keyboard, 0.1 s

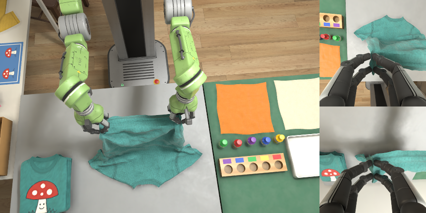R -221 909 225, 9 98 -16, 99 -7 14, 0, tips 19 -7 147, 18 9 148, -18 10 146, -18 -6 146. L 76 910 263, -5 98 -18, -99 -7 -11, 0, tips 19 4 148, 18 -11 148, -18 -8 148, -18 8 148. Base. Camera 1179, 0 95 32, 100 0 0

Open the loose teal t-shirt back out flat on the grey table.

R> r5 L> r4
